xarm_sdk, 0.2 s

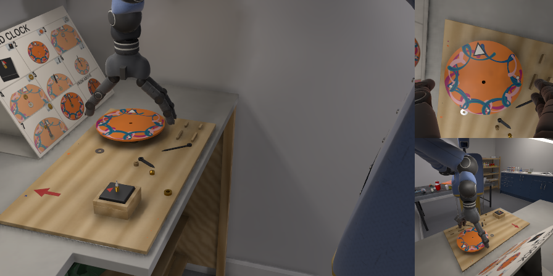R 831 10 60, 0 0 -100, -81 -58 0, 152, tips 0 -109 165, 15 109 166, -15 109 166. Base. Camera -61 734 631, 57 -66 -49, -75 -67 3
arm.set_servo_cartesian([831.1, 9.7, 60.5, 180.0, 0.0, -54.5])
arm.set_gripper_position(850)
arm.move_thumb(0.0, -108.7, 165.3)
arm.move_index(15.2, 108.7, 165.5)
arm.move_middle(-15.2, 108.6, 165.6)
base.move(0.0, 0.0, 0.0)

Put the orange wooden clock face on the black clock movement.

arm.set_servo_cartesian([830.3, 8.7, 46.0, 180.0, 0.0, -54.5])
arm.move_thumb(0.0, -104.9, 167.7)
arm.move_index(15.2, 107.3, 166.7)
arm.move_middle(-15.2, 107.3, 166.7)
base.move(0.0, -0.1, 0.0)
